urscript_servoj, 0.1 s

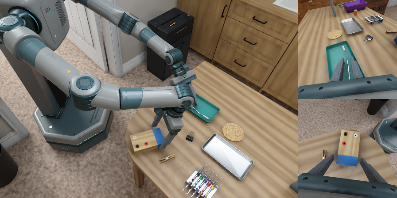R joints 84 36 -91 53 -94 102 172, 696 -434 43, -28 -13 -95, -43 90 0, 104. L joints 67 -10 -63 40 -125 43 -5, 849 -228 25, 49 -55 -67, -74 -67 0, 24. Torso joints 573. Camera 708 -909 891, -8 62 -78, 99 14 1
servoj([1.4674, 0.6263, -1.5815, 0.9213, -1.6428, 1.7745, 2.9967]) # right
rq_move(48) # right
servoj([1.1658, -0.1821, -1.0910, 0.6974, -2.1729, 0.7511, -0.0941]) # left
rq_move(207) # left
set_torso([0.573])

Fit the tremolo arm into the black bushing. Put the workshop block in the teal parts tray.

servoj([1.4601, 0.6313, -1.5817, 0.9279, -1.6443, 1.7664, 2.9987]) # right
servoj([1.1697, -0.2021, -1.0878, 0.6513, -2.1622, 0.7327, -0.1201]) # left
